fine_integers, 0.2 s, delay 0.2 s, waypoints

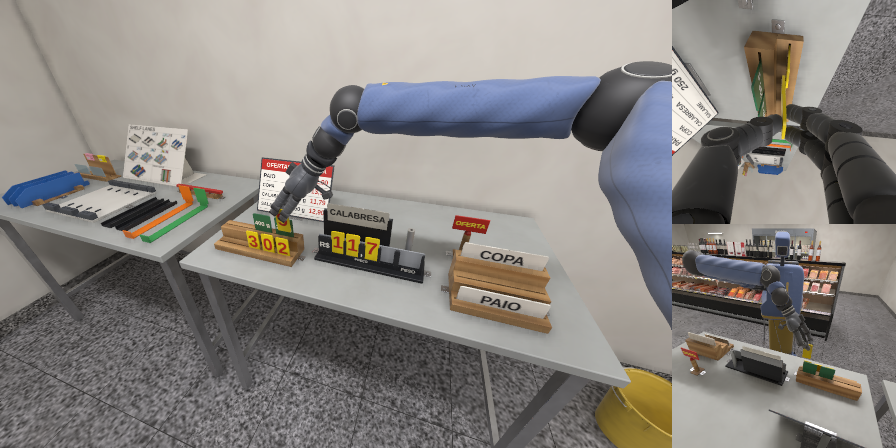R 804 182 1041, 19 55 -82, -96 27 -4, 0, tips 0 -12 176, 15 9 179, -15 10 178. Base. Head 2 32. Camera 147 0 1413, 85 3 -53, 4 -100 0
80439,18194,104129,-15749,20569,4567,0,0,-1179,17631,1517,904,17856,-1517,998,17798,0,0,0,364,5548

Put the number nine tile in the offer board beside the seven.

78768,9127,104129,-15589,20900,4867,0,0,23,17124,1517,-152,17434,-1517,129,17427,-3,-1,0,205,5589
